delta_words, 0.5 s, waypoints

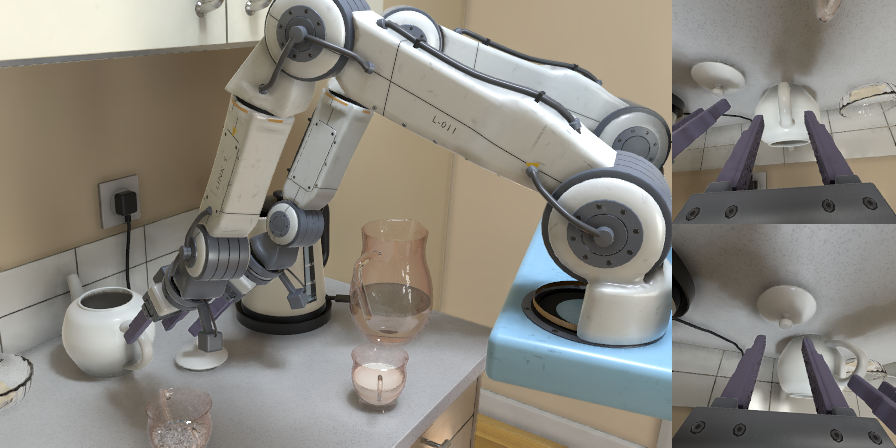R -194 519 1003, -59 77 23, -35 0 -94, 45. L -255 482 902, -50 70 51, -71 0 -70, 50. Camera 594, 1 33 94, 100 -3 0

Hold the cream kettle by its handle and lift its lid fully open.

R right 24 up 127 away 56 tipaway 8 ccw 15 tipleft 11 L right 44 up 40 away 39 tipaway 4 cw 5 tipleft 2
